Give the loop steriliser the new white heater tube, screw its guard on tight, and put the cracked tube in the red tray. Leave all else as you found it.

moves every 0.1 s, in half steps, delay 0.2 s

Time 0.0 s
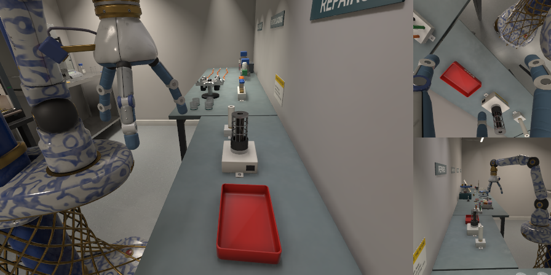C526 R472530332501600500486500599142t500418647i571541647m429541647e405465378

hold
R512500514500516500500t500506500i495497500m505497500
R528504535500538500500t500512500i490494500m510494500
R548508560500566500500i490494500m510494500
R567510582500590500500t500509499i491495499m509495499
R575510594500604500500t500506500i491495500m509495500
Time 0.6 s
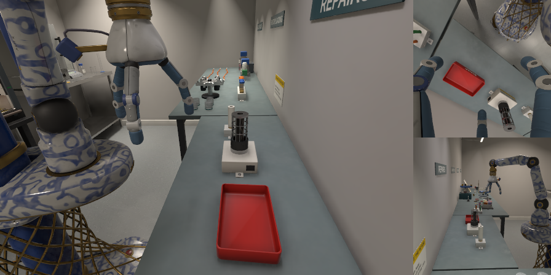C526 R478531340500600500514500599127t500428647i562536647m438536647e407465379

R577512597500608500500t500506500i491495500m509495500
R577512597499610498500t500506500i496498500m504498500
R579512596499610498500t500507500i496498500m504498500
R577512597502610499500t500499500i496497500m504497500
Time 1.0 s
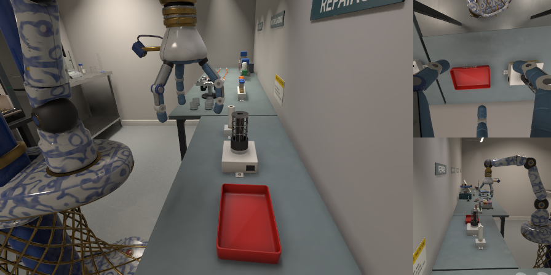C526 R495533360500600499580501560107t500436647i552530647m448530647e416468382

R577512597502608499500t500508501i482489499m518490499
R575512594501608497500t500501500i499499500m501500500
R572514588499610498500t500506500i496498500m504498500
R563516580501608497500t500500499i508505500m492505500
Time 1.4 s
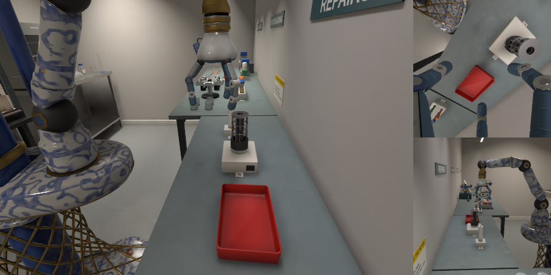C526 R511536381499600500599501483087t500442647i542524647m458524647e430474387

R556520570501606497500
R542518553501590497500
R529514532499564498500t500499500
R513506516499536498500
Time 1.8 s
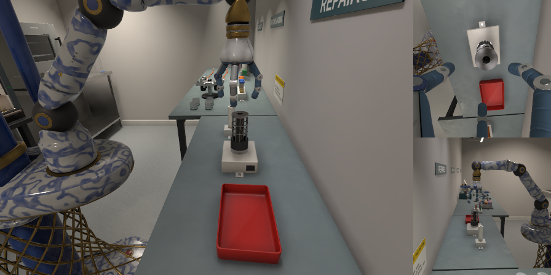C526 R523540397499600500560500420098t500443646i549528647m451529647e442482395

R505502504501514497500
hold
R499500498500500500500
hold
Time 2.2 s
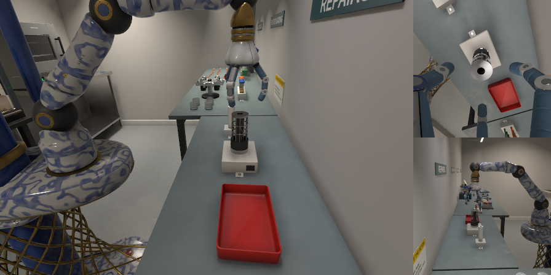C526 R525541399500600500546500411100t500442647i550529647m450529647e444484397

Rt500502500m500499500
R500504500500520500500t500508500i495497500m505497500
R499514503500550500500t500513500i490494500m510494500
R500522504500576500500i490494500m510494500
